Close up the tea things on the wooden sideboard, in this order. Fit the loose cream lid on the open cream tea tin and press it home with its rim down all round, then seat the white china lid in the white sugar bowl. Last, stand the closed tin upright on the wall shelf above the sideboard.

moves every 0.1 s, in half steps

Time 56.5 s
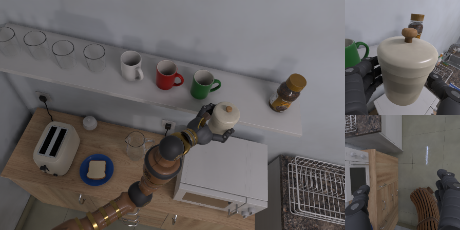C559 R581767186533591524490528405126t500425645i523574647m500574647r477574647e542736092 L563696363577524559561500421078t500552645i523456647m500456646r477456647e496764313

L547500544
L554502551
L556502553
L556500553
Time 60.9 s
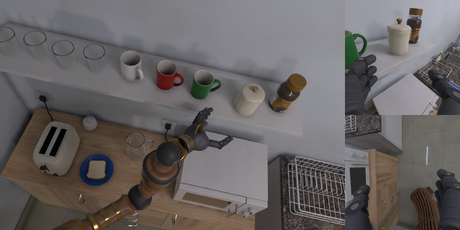C559 R581767186533591524490528405126t500425645i523574647m500574647r477574647e541736091 L561701359577524559560500420102t500561645i523442647m500441647r477441647e496769312

done
